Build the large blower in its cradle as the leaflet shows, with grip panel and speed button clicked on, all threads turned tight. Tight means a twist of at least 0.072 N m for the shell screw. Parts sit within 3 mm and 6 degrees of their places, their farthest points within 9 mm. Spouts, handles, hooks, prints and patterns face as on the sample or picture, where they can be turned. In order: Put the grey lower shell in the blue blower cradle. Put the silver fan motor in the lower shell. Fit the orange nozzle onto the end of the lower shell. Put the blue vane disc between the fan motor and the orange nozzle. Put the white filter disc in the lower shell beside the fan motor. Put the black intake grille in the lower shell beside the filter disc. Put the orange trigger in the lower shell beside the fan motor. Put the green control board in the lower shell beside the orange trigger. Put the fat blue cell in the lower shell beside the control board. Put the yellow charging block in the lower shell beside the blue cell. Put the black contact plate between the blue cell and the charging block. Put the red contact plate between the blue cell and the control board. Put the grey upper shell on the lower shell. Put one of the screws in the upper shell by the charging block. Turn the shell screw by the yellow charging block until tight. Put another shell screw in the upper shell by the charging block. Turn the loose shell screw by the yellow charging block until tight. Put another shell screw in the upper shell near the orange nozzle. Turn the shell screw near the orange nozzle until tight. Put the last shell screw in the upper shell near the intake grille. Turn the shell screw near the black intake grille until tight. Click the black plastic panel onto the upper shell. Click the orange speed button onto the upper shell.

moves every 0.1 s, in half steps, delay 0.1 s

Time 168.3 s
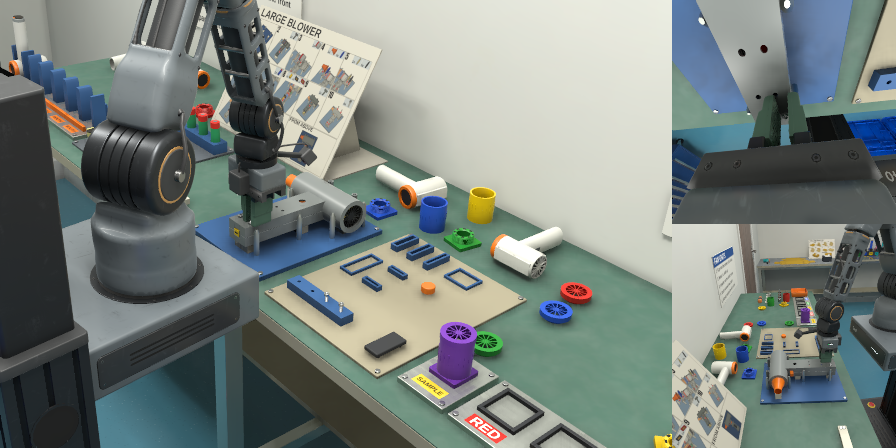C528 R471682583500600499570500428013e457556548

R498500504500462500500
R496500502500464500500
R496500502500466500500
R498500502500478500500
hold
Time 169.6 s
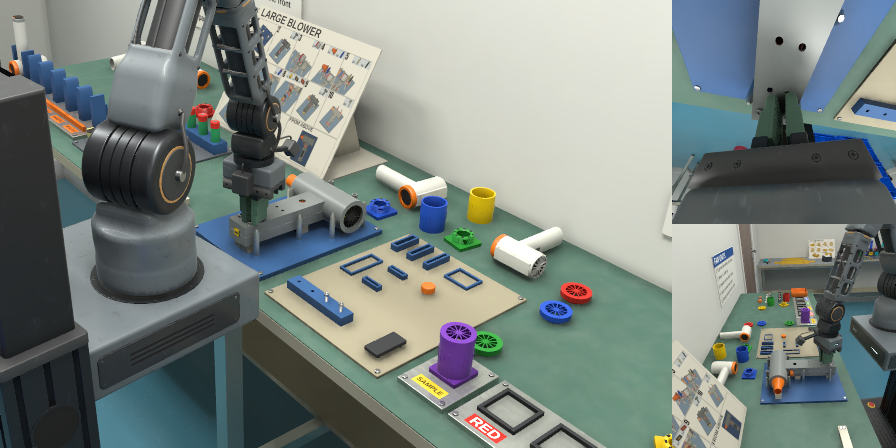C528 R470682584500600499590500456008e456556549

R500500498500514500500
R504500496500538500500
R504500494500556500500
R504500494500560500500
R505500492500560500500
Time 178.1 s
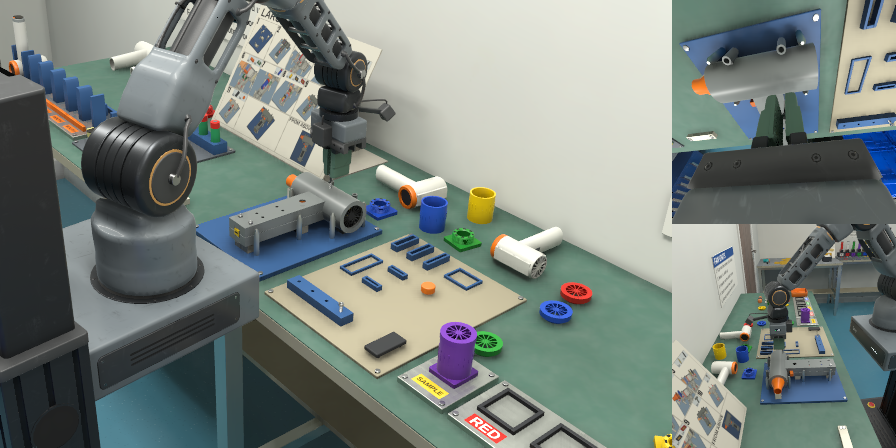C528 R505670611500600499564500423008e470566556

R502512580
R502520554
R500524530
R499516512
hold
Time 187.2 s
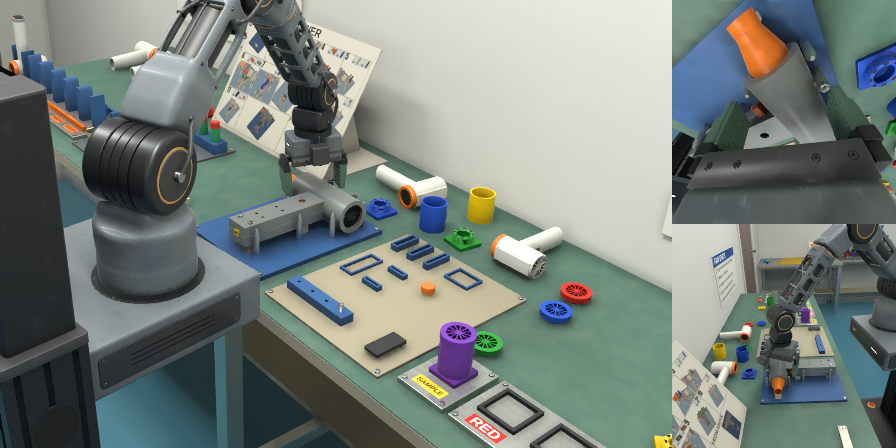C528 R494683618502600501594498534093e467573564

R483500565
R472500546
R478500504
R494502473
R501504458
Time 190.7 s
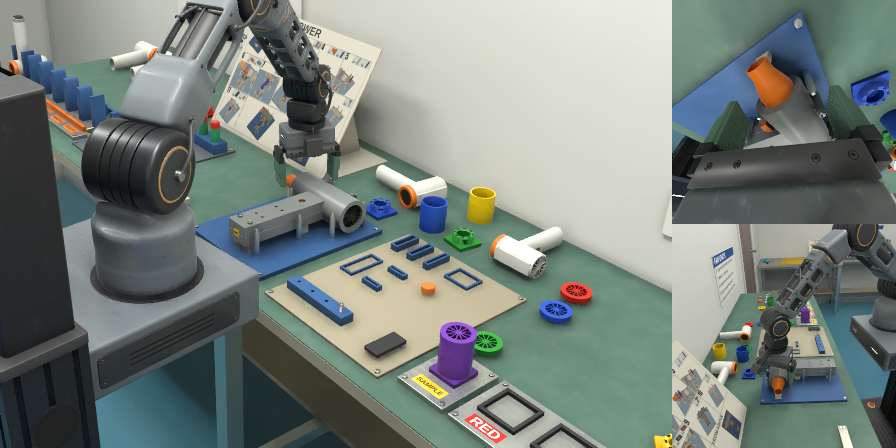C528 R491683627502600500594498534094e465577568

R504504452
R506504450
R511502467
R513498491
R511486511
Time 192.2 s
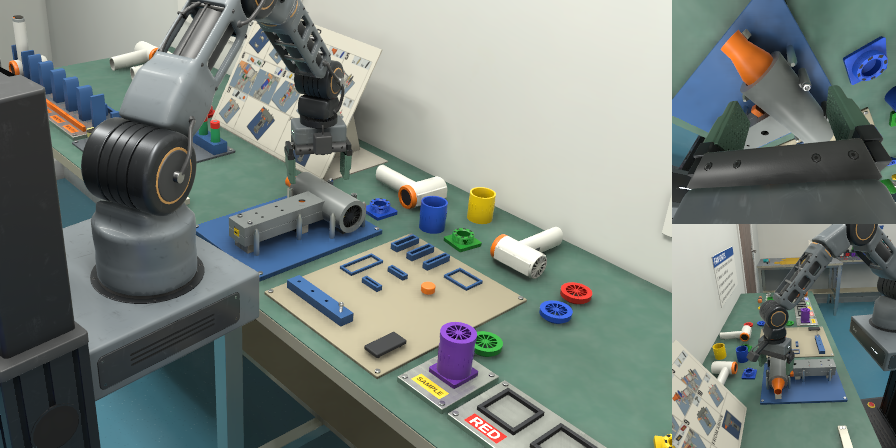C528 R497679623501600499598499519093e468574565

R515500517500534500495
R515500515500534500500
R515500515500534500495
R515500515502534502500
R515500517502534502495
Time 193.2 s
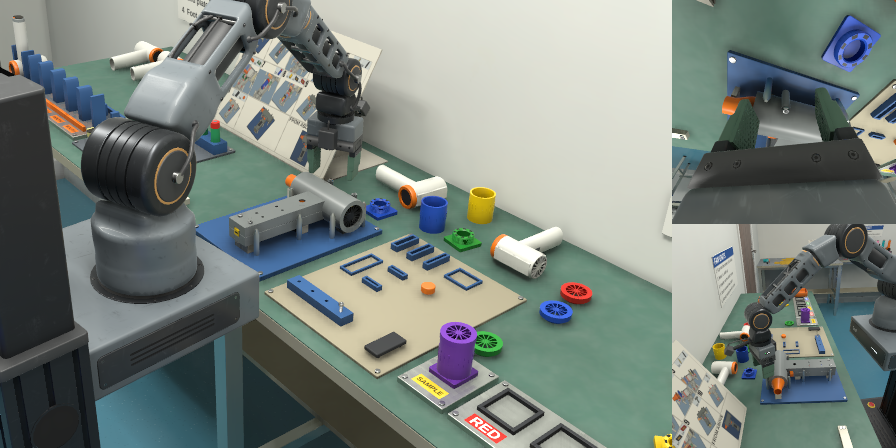C528 R504680631499600499593500464068e472582569

R502516498500500498495
hold
R502514496498500496495
hold
R504512496498498498495
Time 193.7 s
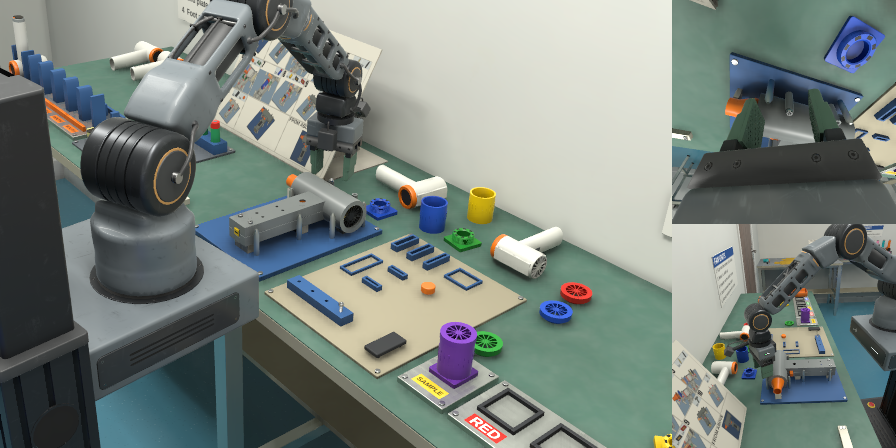C528 R503681631498600500593501463053e472583570

hold
R504512496500498496495
hold
R502508496498498496495
hold
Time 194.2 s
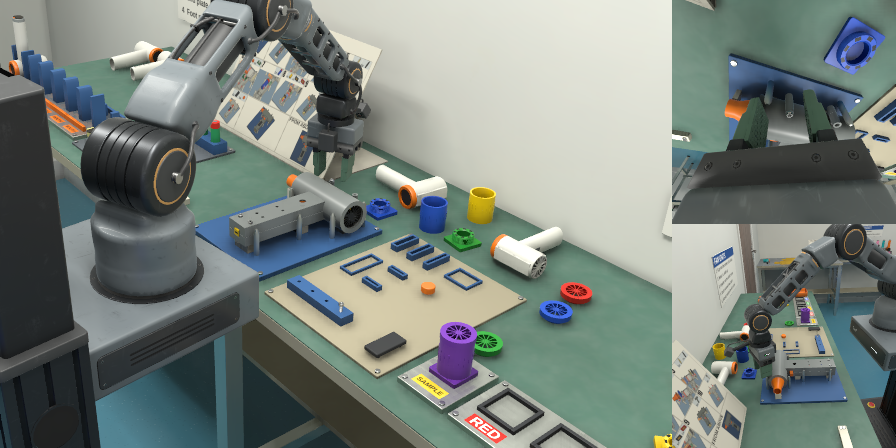C528 R504682631499600500593501463044e472583570

R502508496498498498495
hold
R502506498500498498495
hold
R500506498500500498495
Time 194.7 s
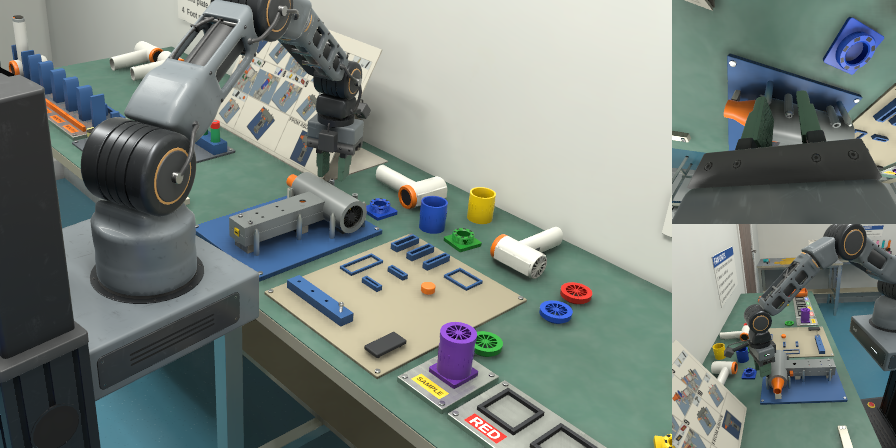C528 R504682631499600499593501464030e472583570

R500506498500500498470
R500504498
hold
hold
hold
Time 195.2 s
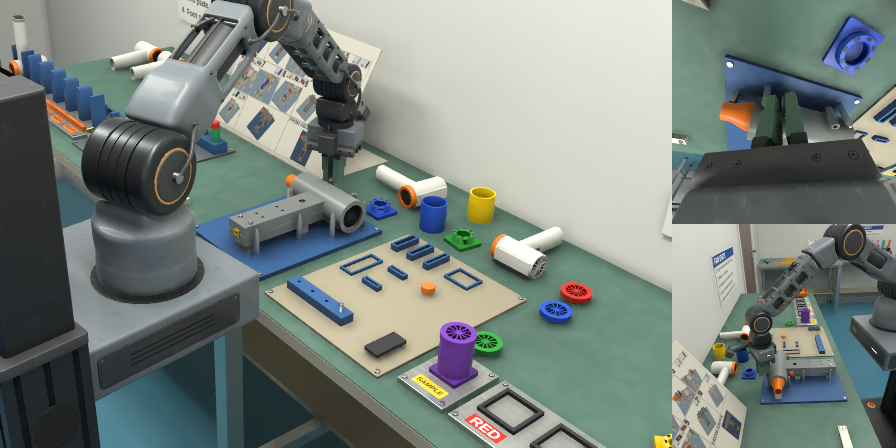C528 R504683631500600500593500464008e472583570

R502498500500514500500
R504498498500534500500
R506498496500546500500
R506498496500548500500
R504498496500550500500
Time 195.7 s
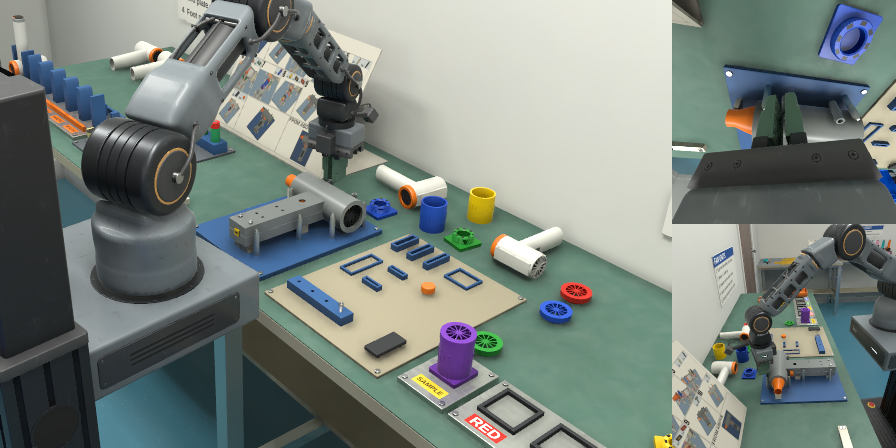C528 R505683631500600500583500445008e472583570

R504498494500550500500
R504498494500548500500
R502498494500548500500
R502498494500548500500
R502498494500548502500
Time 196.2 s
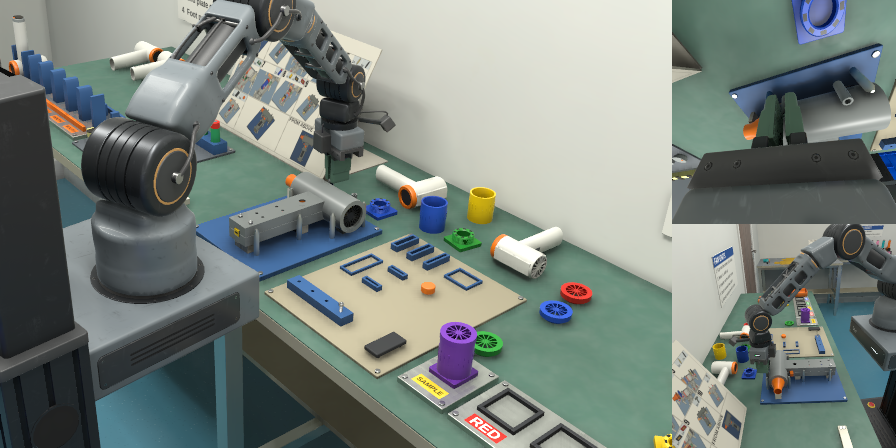C528 R506683629500600500549500413008e473583569

R500498494500548502500
R500498494500548500500
R500498496500534500500
R500498498500514500500
hold
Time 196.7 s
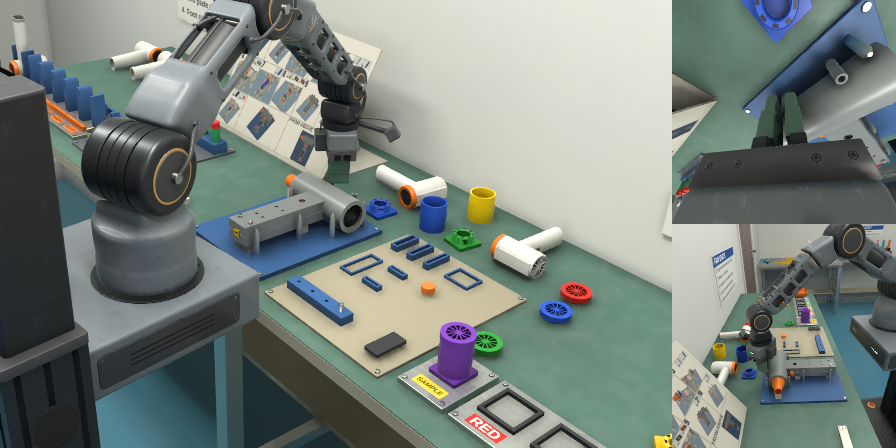C528 R506683628499600500510500401008e473582568

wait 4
R500496500
hold
hold
hold
R500498500498500500510
R500498500498500500506
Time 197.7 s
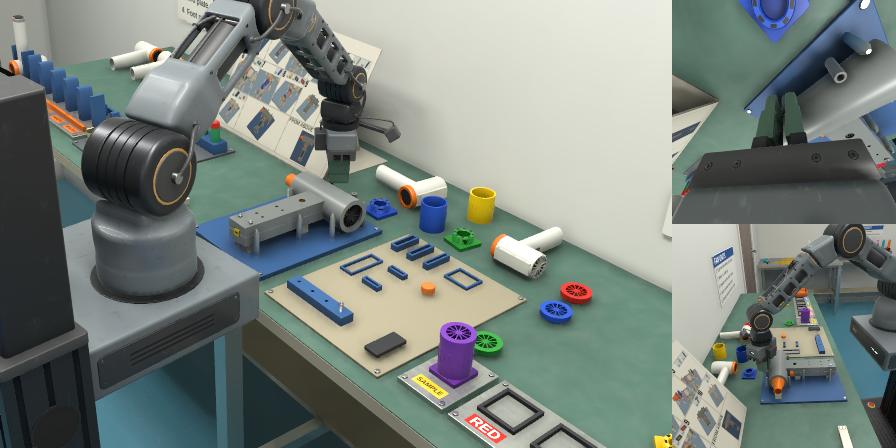C528 R506683628500600500509500400008e473582568

hold
hold
hold
hold
R500500500500492500500
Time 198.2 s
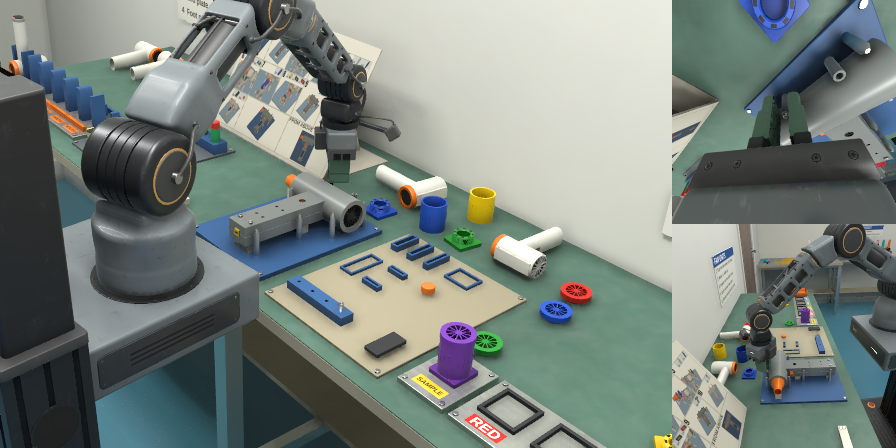C528 R506682628500600499509499400014e473582568

R500500504500464500500
R498500506500438500500
R495502508500428500500
R495500508500426500500
R495500508500426500500
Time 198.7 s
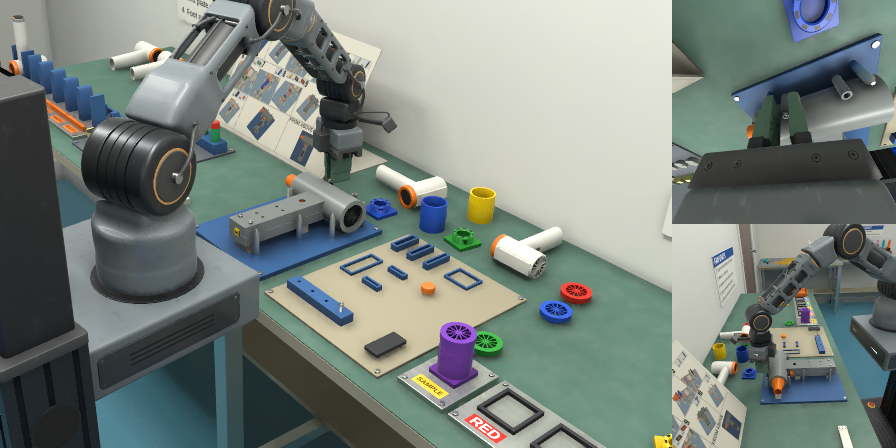C528 R506682629500600499552499415014e473582569

R493500508500426500500
R494500506500426500500
R494500504500436500500
R496500502500464500500
hold
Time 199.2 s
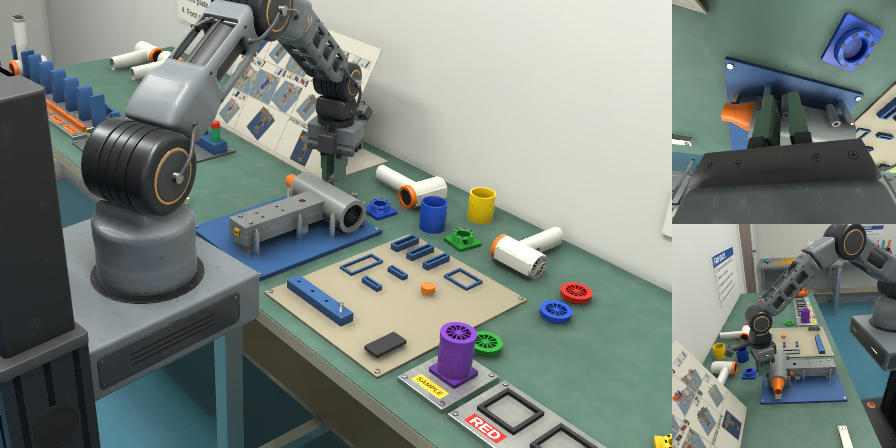C528 R504682631500600500593500463014e472583570

hold
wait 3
R502502500
hold
hold
hold
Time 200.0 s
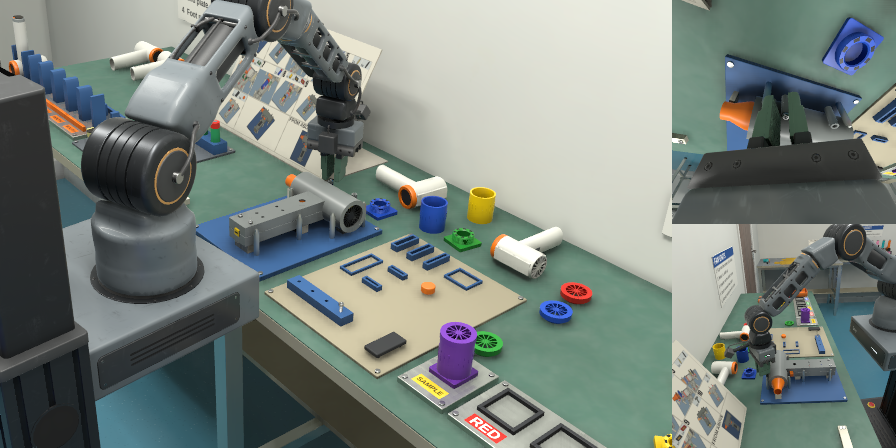C528 R504683631500600500593500464014e472583570

R500500500500500500486
hold
hold
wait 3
R500500498500506500500
R502500498500524500500
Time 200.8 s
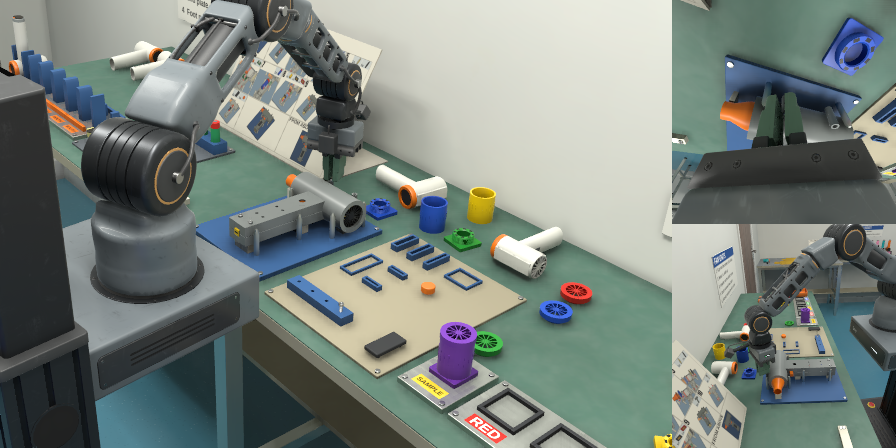C528 R504683631500600500593500464007e472583570

R504500496500542500500
R504500496500548500500
R504500496500550500500
R504500494500550500500
R504500494500550500500
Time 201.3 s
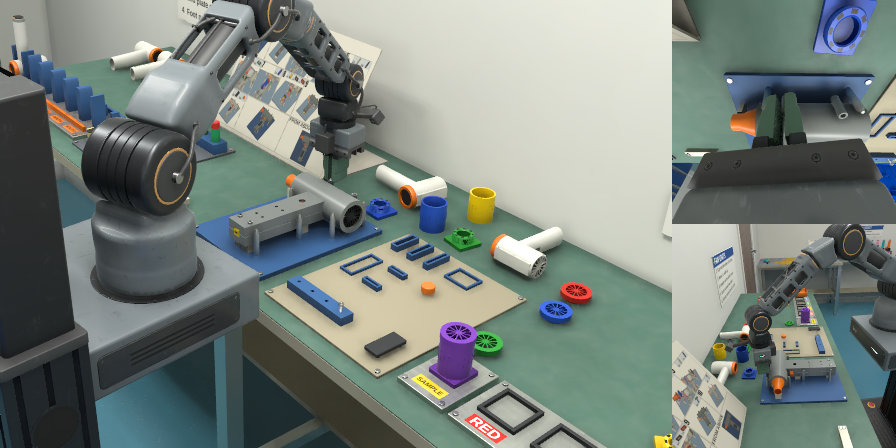C528 R505683630500600499575500434007e472583570

R504500494500550500500
R502500494500550500500
R502500494500550500500
R502500494500548500500
R502500494500548500500
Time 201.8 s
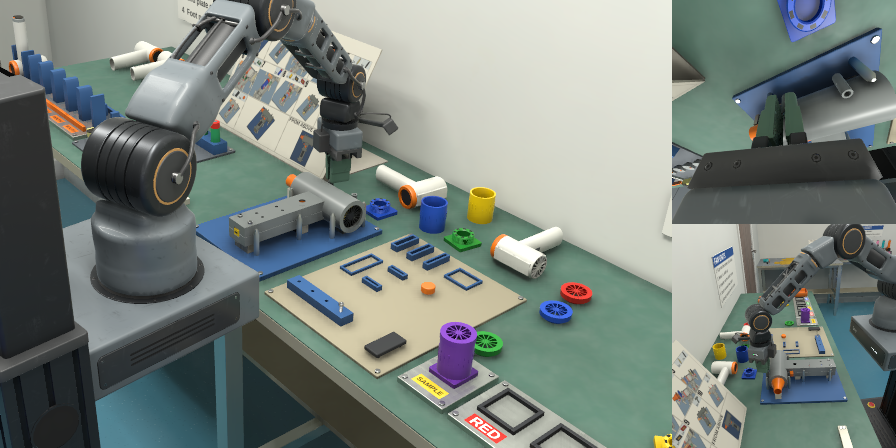C528 R506683629500600499537500407008e473582569

R500500494500544500500
R500500496500524500500
hold
hold
R500500500500500500510
R500500500500500500507
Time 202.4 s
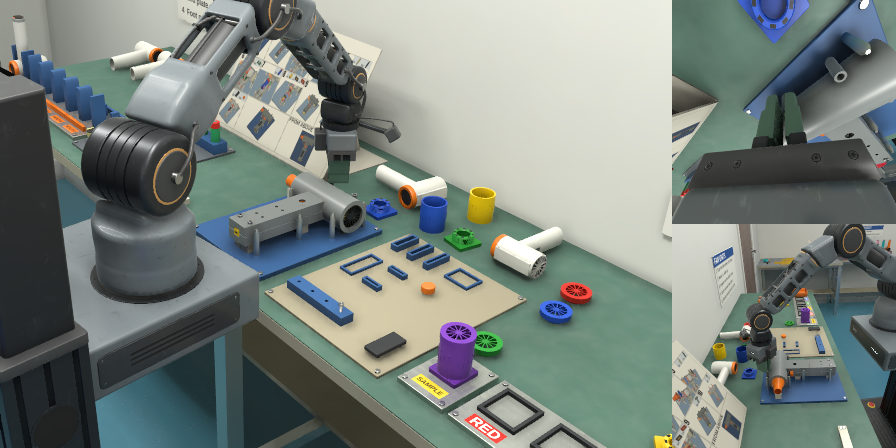C528 R506683628500600500509500400007e473582568

hold
hold
R500496500
R500486498
R500478500
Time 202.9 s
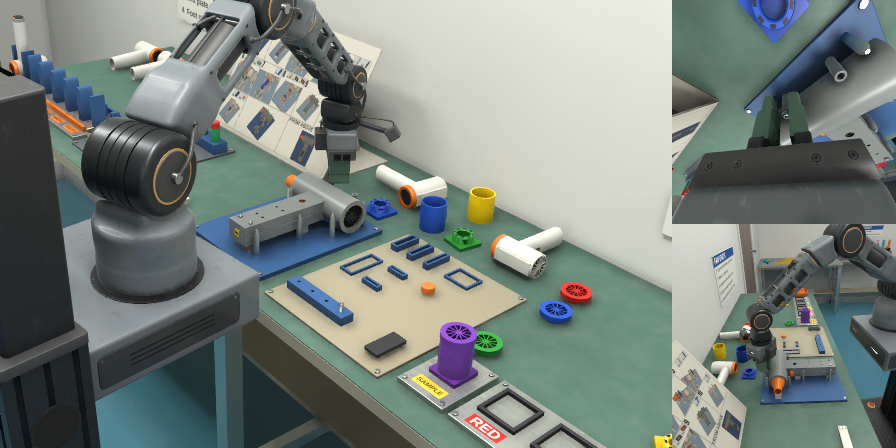C528 R506682628500600500509500400014e473582568

R500478500
R500482500
R500490500
hold
R500500500
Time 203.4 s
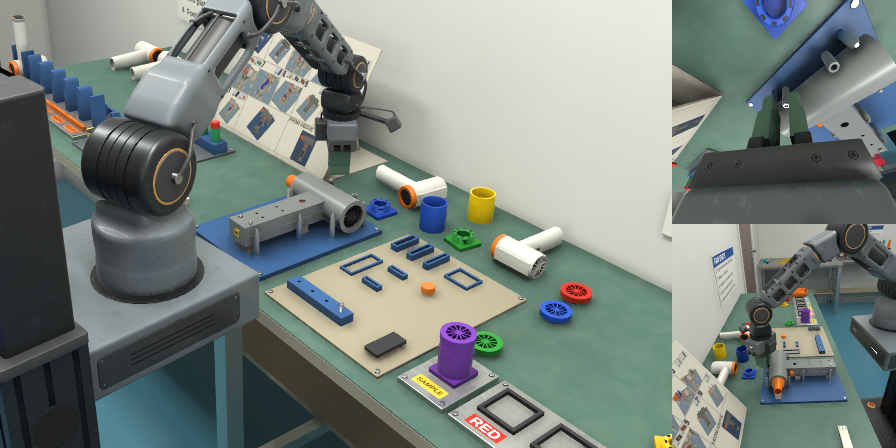C528 R506678628500600500509500400014e472579567

hold
hold
hold
R501496492500500500506
R501494482500498500500
R503494462500492500500
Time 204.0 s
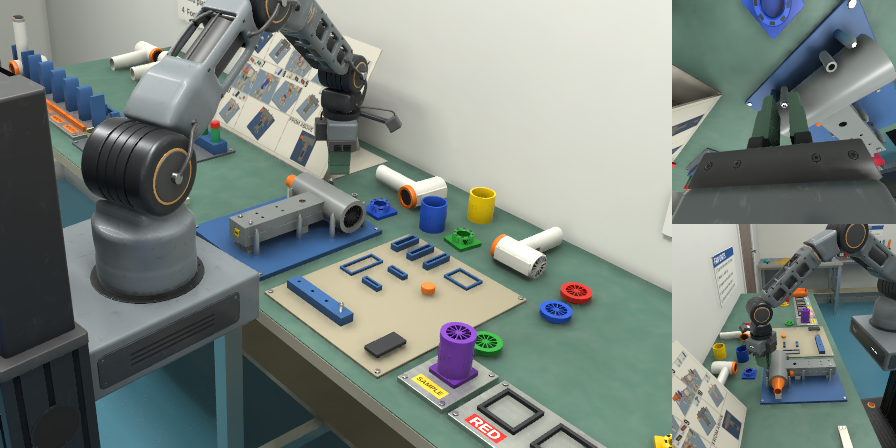C528 R506677627500600500509500400014e472579567

R502496444500488500500
R504498422500486500500
R503498408500484500500
R503498400498482500500
R504500398498480500500
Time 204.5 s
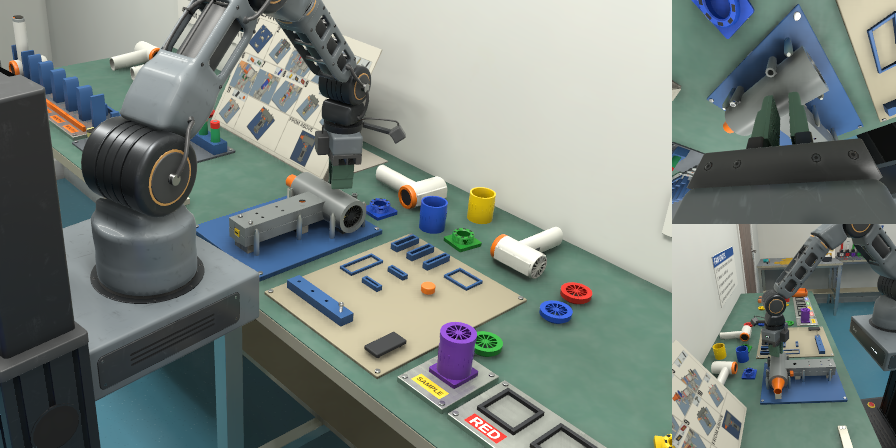C528 R507676607500600500522500402019e472569558

R505500400500480500500
R505500400500482500500
R504500398498482500500
R504500398498480500500
R506500398500480500500
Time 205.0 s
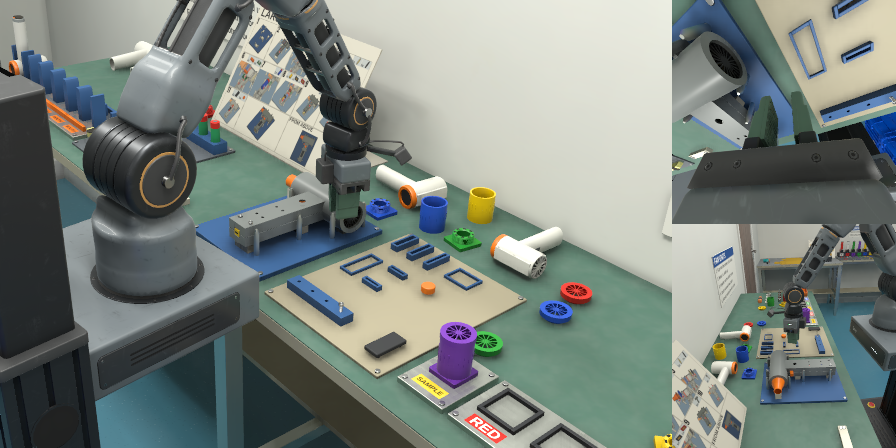C528 R509676579500600500539500408020e472560544

R506500398500482500500
R504500398498482500500
R503500400498480500500
R505502400498480500500
R505508402498482500500
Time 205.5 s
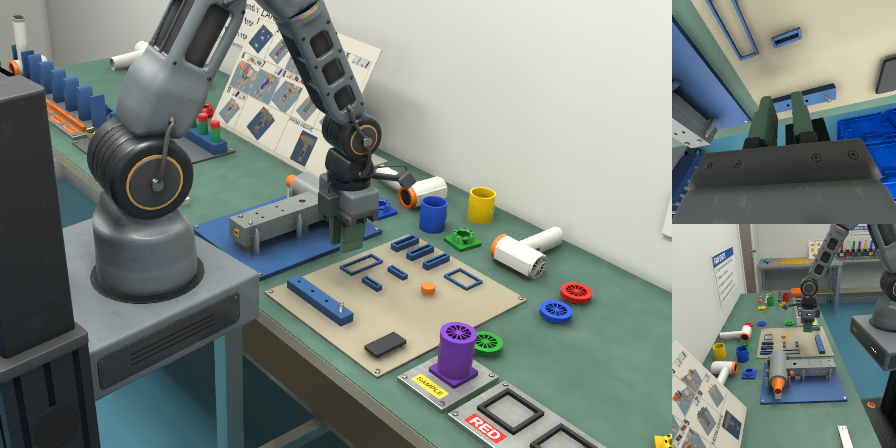C528 R510676552500600500556500417020e472554530

R504526420498486500500
R504544442500490500500
R504548468500494500500
R501540486
R500522498
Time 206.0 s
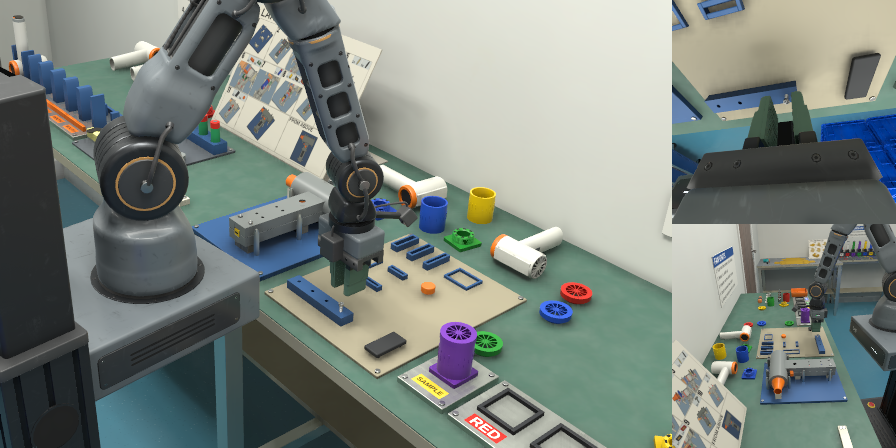C528 R511685535499600500564501423020e479556524

hold
hold
hold
R500508500
R500518500
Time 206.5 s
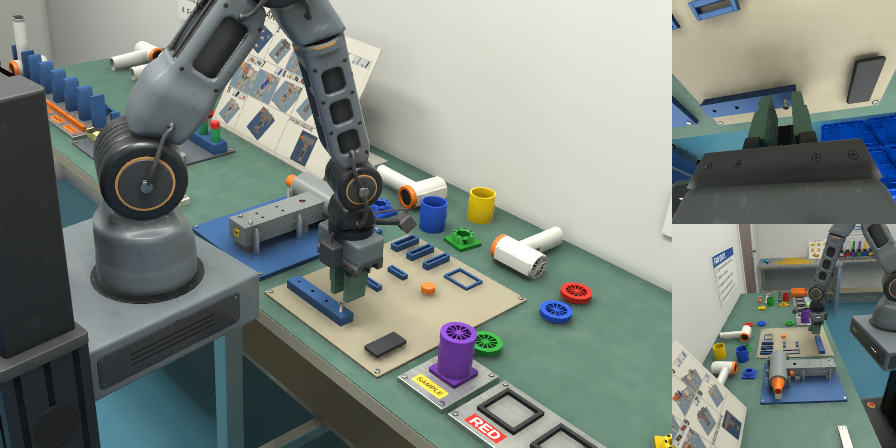C528 R511687535500600500564500423020e481558525

R500520500
R500516500
R500510500
R502504500500498500500
R500500500
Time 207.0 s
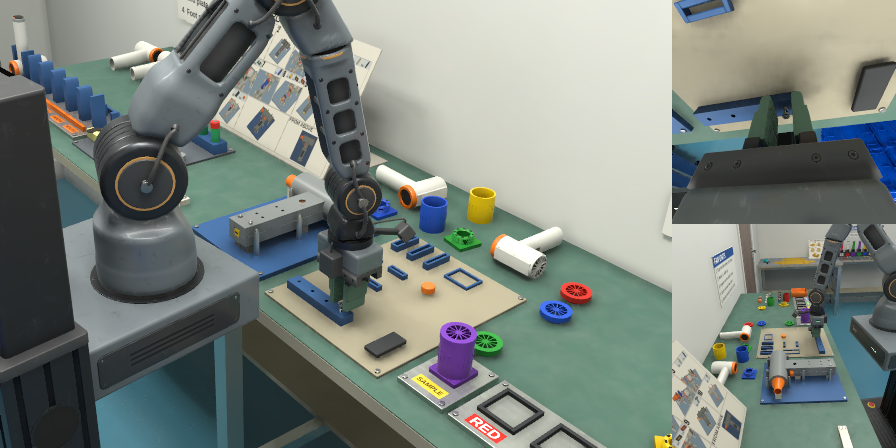C528 R511691535500600500564500423020e485561526

hold
hold
hold
R500500500500500500495
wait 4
R500500500500500500495
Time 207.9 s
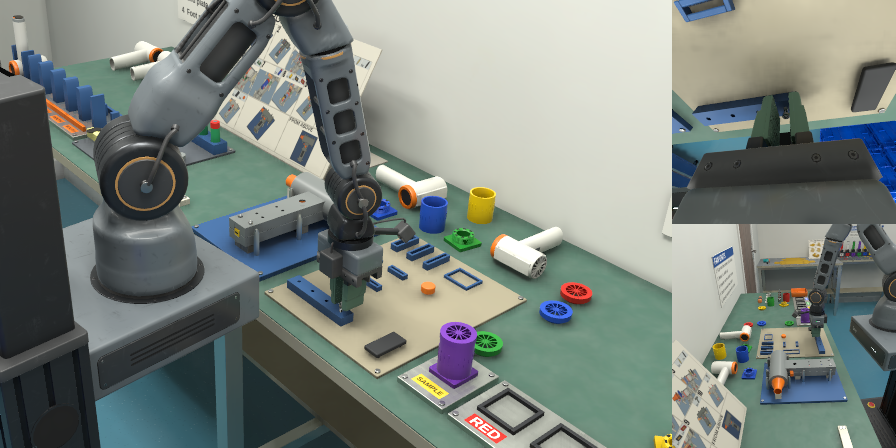C528 R511691535499600500564500424015e485561526

hold
R500500500500500500497
hold
hold
R500488500
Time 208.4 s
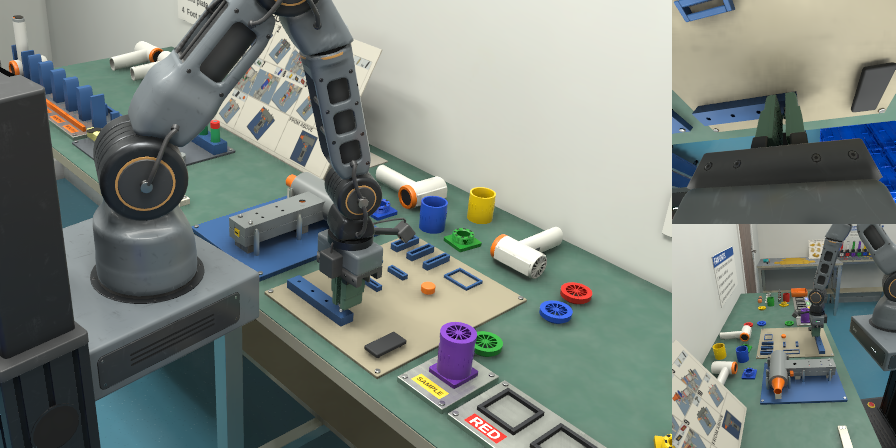C528 R511691535499600500564500424008e485561526

R500468500500500500497
R500444500
R500424504
R502422524
R504432554
